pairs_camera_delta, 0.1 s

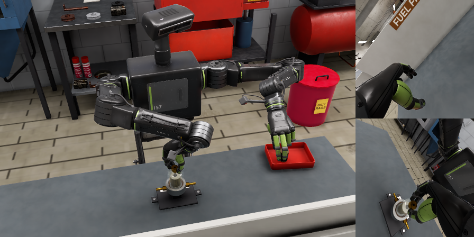R -10 166 1139, 4 80 61, -71 -41 58, 21, tips 15 28 124, 24 64 125, 6 64 126, -10 40 66, -21 39 60. L 340 110 1130, 17 93 32, 3 -33 94, 68, tips 15 -5 125, 23 -88 126, 6 -89 126, -10 -40 66, -21 -39 60. Base. Camera 967, -4 -80 -60

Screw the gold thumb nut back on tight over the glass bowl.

R: position x=-1 y=+1 z=+0 rotation rx=-0.1 ry=-2.0 rz=-1.3 grip=-16 thumb thumb_x=+0 thumb_y=-1 thumb_z=+0 index index_x=+0 index_y=-5 index_z=+0 middle middle_x=+0 middle_y=-5 middle_z=+0 ring ring_x=+0 ring_y=+0 ring_z=+0 little little_x=+0 little_y=+0 little_z=+0 | L: position x=-1 y=+0 z=-1 grip=-1 thumb thumb_x=+0 thumb_y=+0 thumb_z=+0 index index_x=+0 index_y=+0 index_z=+0 middle middle_x=+0 middle_y=-1 middle_z=+0 ring ring_x=+0 ring_y=+0 ring_z=+0 little little_x=-1 little_y=+0 little_z=+0
